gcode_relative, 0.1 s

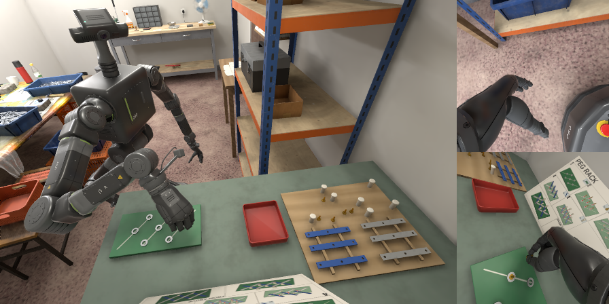R 453 -441 923, 0 0 -100, 86 -51 0, 0, tips 15 40 124, 16 56 126, 6 44 72, -10 40 64, -21 39 58. L 102 400 348, -26 -48 -84, -57 -62 53, 96, tips 15 12 123, 21 -106 124, 4 -106 125, -13 -107 122, -28 -104 102. Base. Camera 676 -737 1472, -19 74 -65, 98 20 -6

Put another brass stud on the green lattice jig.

T1 G91 G1 X0.3 Y0.4 Z0.0 A0.0 B0.0 C0.0 S0.5
M100 (base) -10.9 1.1 -1.4
